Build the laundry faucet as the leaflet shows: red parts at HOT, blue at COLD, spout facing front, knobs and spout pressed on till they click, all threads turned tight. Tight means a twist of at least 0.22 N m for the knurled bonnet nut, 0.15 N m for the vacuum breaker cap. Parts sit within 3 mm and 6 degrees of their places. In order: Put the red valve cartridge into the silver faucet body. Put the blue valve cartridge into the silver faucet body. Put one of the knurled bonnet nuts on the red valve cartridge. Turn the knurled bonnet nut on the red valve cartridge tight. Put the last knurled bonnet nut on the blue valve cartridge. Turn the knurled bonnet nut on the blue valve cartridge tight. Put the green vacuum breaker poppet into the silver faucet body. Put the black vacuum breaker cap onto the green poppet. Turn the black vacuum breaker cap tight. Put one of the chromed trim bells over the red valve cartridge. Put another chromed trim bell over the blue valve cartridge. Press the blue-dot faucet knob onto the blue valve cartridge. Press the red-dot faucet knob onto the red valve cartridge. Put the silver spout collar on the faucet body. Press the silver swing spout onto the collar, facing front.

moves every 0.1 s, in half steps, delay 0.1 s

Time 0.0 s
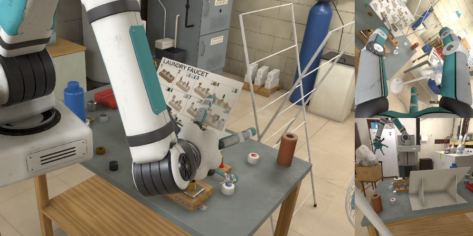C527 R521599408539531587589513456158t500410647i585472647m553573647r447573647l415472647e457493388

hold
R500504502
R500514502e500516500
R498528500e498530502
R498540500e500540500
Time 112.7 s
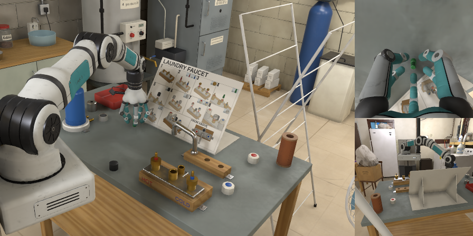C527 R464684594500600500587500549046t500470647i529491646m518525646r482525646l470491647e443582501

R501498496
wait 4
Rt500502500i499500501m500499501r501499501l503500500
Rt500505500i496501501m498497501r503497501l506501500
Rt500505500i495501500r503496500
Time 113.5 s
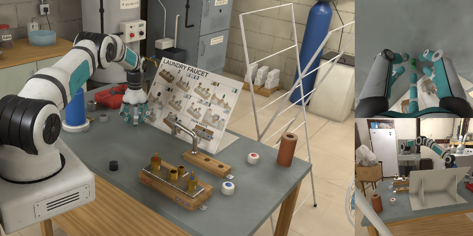C527 R464684594500600501587500549046t500470647i529491647m518525646r482524647l471491647e443582501

Rt500505500i494502500m497496500r504495500l506502500
Rt500505500i494502500m496495500r504495500l506502500
Rt500505500i495502500m496495500r504495500l506502500
Rt500505500i494502500m496495500r504495500l506502500
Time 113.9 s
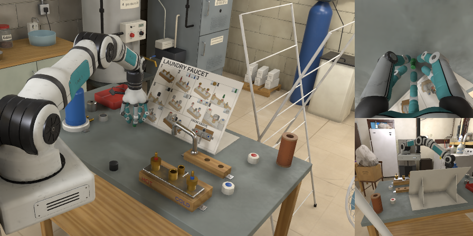C527 R464684594500600501587500549034t500476647i523492647m516521647r485520647l478492647e443582501

Rt500505500i494502499m496495499r504495499l506502499
Rt500505500i494502499m496495499r504495499l506502499
Rt500505500i494502500m497495500r504495500l506502500
Rt500505500i495501500m497496500r503496500l505502500
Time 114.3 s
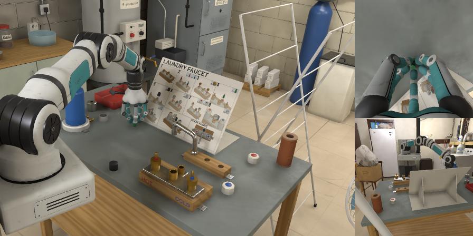C527 R464684594500600501587500549020t500482647i517495647m511516647r490514647l484495647e443582501

Rt500505500i495501500m497496500r503496500l505502500
Rt500505500i494502500m497495500r503495500l506502500
Rt500506500i499500500m497495500r503495500l501500500
R501498496t500502499i497501498m499498499r502497498l503501498
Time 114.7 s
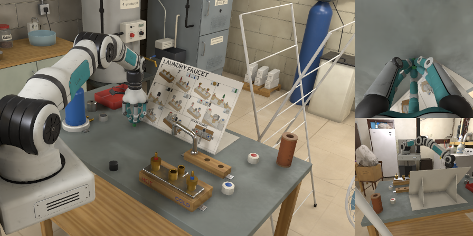C527 R464684594500600501587500549010t500488647i513496648m508511647r493510648l489496648e443582501

Rt500505497i492502495m496495496r505494495l508503495
Rt500508494i487504493m493491493r507490492l513504492
Rt500510494i486505492m492489492r509488491l515504491
R499492496
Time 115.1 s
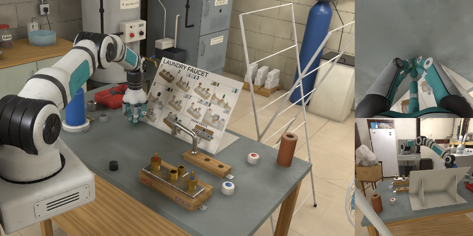C527 R464684594500600501587500549008t500489647i512496647m507510647r493509647l489497647e443582501

R499476496
R499462496502500498500i487504492r508489492l513504492
R499464496509494498500
R501474494519488496500
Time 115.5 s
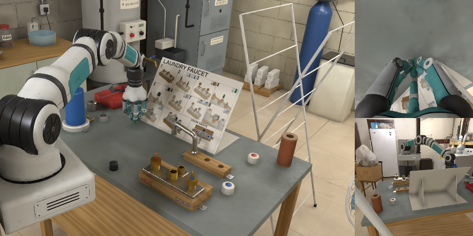C527 R464681594500600501587499549007t500489647i511496647m507510647r494509647l490497647e442578501

R504482489526486493500
R505486485528484491500
R508488481529482489500
R511492478529484487500
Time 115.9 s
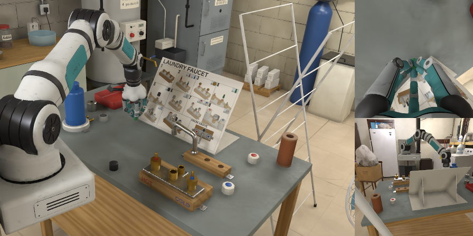C527 R465677593505598519581486556007t500489647i511496647m507510647r494509647l490497647e442563495

R513494474529484487500
R514494470527484485500
R517494465528486483500
R520496463528488483500
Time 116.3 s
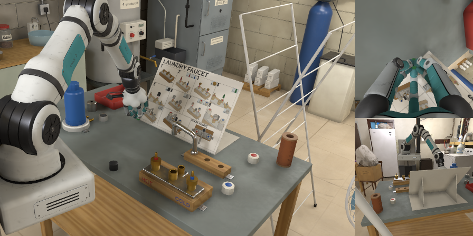C527 R468675588511591540572465561007t500489647i511496647m507510647r494509647l490497647e442551488

R523496458526488483500
R524496454524488480500
R529494449525488476500
R532494441524490474500
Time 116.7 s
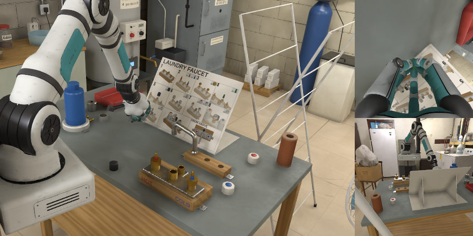C527 R472674580518580558560444558007t500489647i511496647m507510647r494509647l490497647e443544483

R532490433522490474500
R533488427518490473500
R536484420512492470500
R538480414506492469500
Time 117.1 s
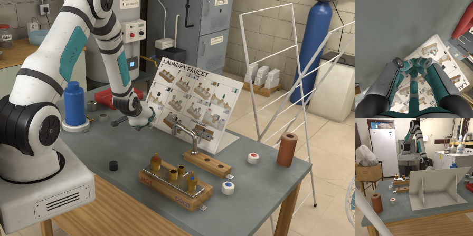C527 R480672567527565571542426552007t500489647i511496647m507510647r494509647l490497647e446541479

R538476410500492469500
R538474410491494474500
R542472411484496476500l513503493
R544472413477496481500
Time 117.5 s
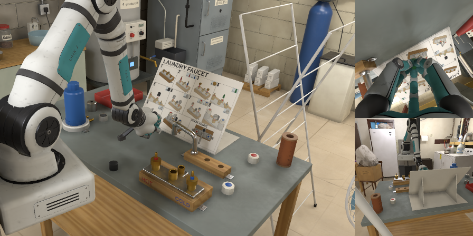C527 R487668550535558573523419553007t500489647i511496647m507510647r494509647l490497647e450535471

R543474417470496486500
R542474423467496491500
R539476428466496497500
R536478432465496503500
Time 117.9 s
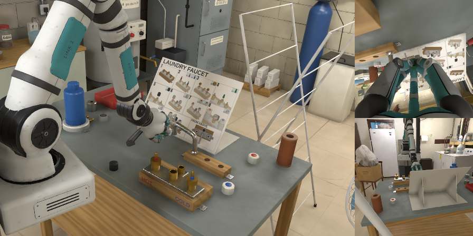C527 R498662529541568562510430570007t500489647i511496647m507510647r493509647l490497647e450526458

R534480433464496505500
R533482435465496509500
R531484439465498511500
R530484441467498514500
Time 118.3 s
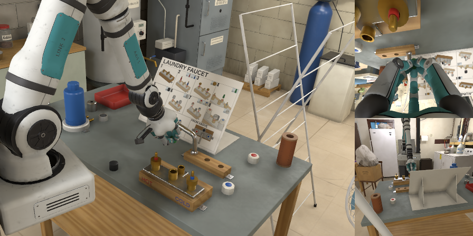C527 R504659515536583544509450586007t500489647i511496647m507510647r493509647l490497647e448520447

R526486444470496516500
R525488448472494519500
R522492453472494519500
R518496459474494519500
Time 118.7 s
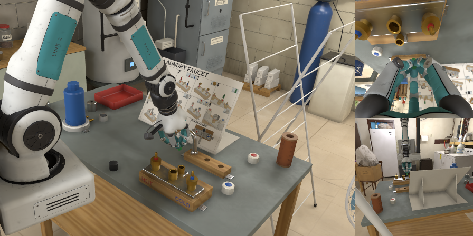C527 R509657504526593527511469595007t500489647i511496647m507510647r493509647l490497647e449519442

R515500466476492520500
R509504473477492522500
R508510481480490520500
R504516489482490517500
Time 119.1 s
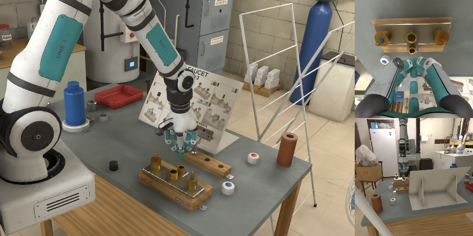C527 R512657494508599508507491599007t500489647i511496647m507510647r493509647l490497647e454521444

R501526494
R498530498
R498518498
hold
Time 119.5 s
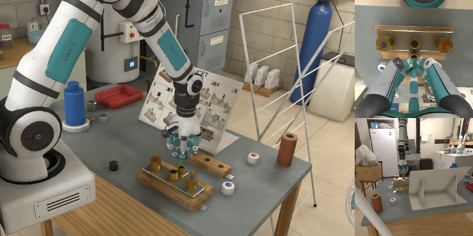C527 R513663493500600500503500600007t500489647i511496647m507510647r493509647l490497647e459525448

R500498498
hold
hold
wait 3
R500508500500500502500
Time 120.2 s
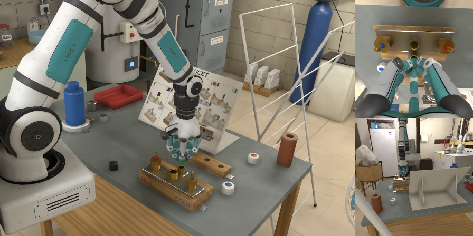C527 R513663493501600500503500600007t500489647i511496647m507510647r493509647l490497647e460525448

R500520500
R500526498
R500524498
R498518498
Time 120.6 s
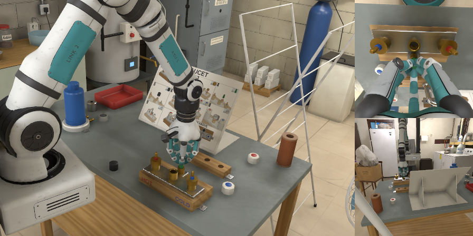C527 R513667494500600500503500600007t500489647i511496647m507510647r493509647l490497647e462528450

R498512498
R499506496
hold
R500498498
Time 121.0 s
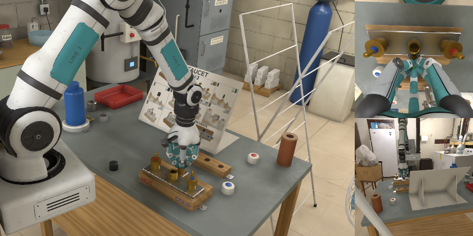C527 R513670494500600500503500600007t500489647i511496647m507510647r493509647l490497647e464529451

hold
Rt500507496i490503494m495492494r507492494l510502494
Rt500502499i497501498m498497498r502497498l504501498
Rt500499500i501500500m500501500r500501500l499500500
hold
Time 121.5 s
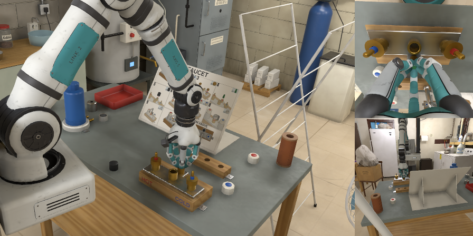C527 R513670494500600500503500600008t500489647i512496647m507510647r493509647l490497647e464529451

Rt500499500m500501500r500501500l499500500
Ri501500500m501501500r499501500
Rt500497499i503499499m502502499r498502499l497499499
Rt500494499i506498499m504505499r496505499l492497499
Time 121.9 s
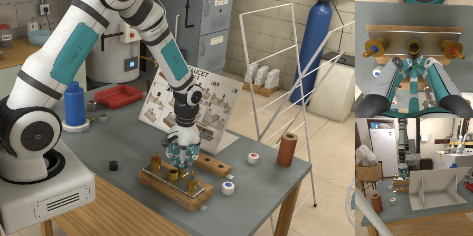C527 R513670494500600500503500600012t500487647i513496647m508512647r492511648l488496648e464529451

Rt500493500i507498500m504506500r495506500l491497499
Ri505498500m503504500r496505500l494498500
hold
Rt500499500r500501500
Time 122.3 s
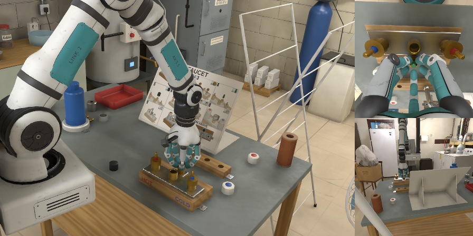C527 R513670494500600500503500600024t500480647i519494647m512517646r488516647l481494646e464529451

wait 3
R498496498
R498494498
R499480496
R498462498500498500500
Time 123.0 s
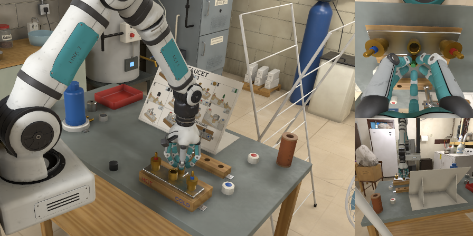C527 R513670494500600500503500600026t500479647i520493646m512517646r488517647l480494647e463529451

R487446504503490496500
R471440513505480493500
R453444521508472491500
R440454527508468489500
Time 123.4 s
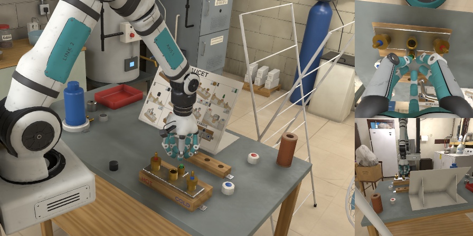C527 R510660495502600502496498600026t500479647i520493646m512517646r488517647l480494647e456523447

R431466529508466489500
R427478530508466491500
R423494529507466493500
R418510524505466497500
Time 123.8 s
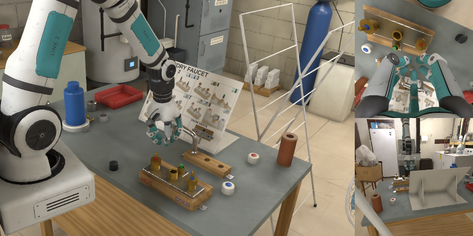C527 R496652502509599509471494595026t500479647i520493646m512517646r488517647l480494647e444517442

R416522520500466500500
R417530516498466502500
R420536515493466503500
R422536513491466504500
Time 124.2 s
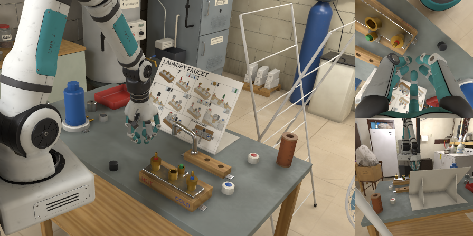C527 R478657508508599512447494585026t500479647i520493646m512517646r488517647l480494647e439517444

R422536513491466506500
R426536512491466506500
R437540508489468506500
R450546504489474504500
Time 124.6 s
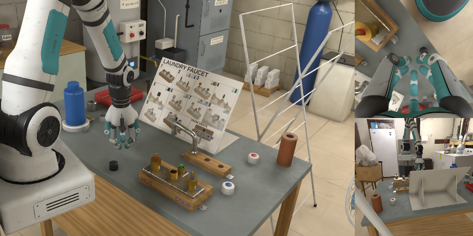C527 R461665511502600506427498568026t500479647i520493646m512517646r488517647l480494647e437520452

R471546502493484503500
R492540500
R501522496500500502500
R501506496
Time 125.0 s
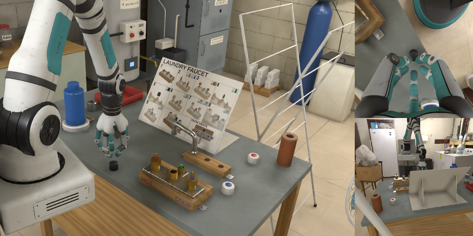C527 R454674512500600500419500558026t500479647i520493646m512517646r488517647l480494647e437525462

hold
hold
Rt500496500i503499500m502503501r498502500l497499500
Rt500493500i506498500m504505501r496505500l493498500
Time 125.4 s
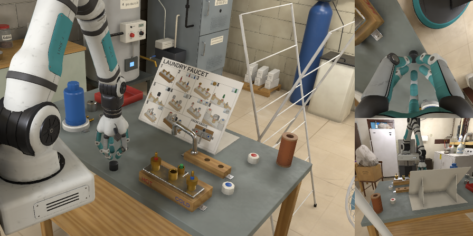C527 R454676512500600500419500559026t500479647i520493646m512517646r488517647l480494647e438526463

Rt500490500i509497500m506508500r494508500l490497500
Rt500491500i509497500m506508500r494508500l491497500
hold
Rm502503500
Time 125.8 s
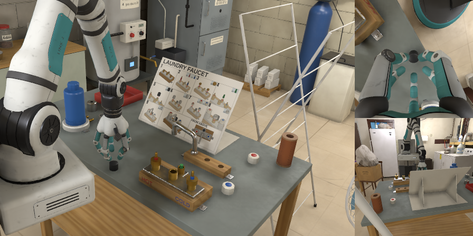C527 R454676512500600500419500559046t500469647i529490646m518525647r482525647l471491646e438526463

hold
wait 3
R500500498
hold
R501506496
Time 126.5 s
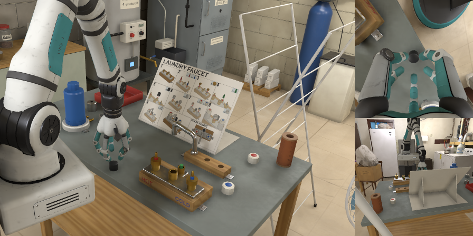C527 R454676512500600500419500559050t500467647i531490646m519527646r481527647l469490646e438526463

R501518494
R501528494500500498500
R501534496
R498530498
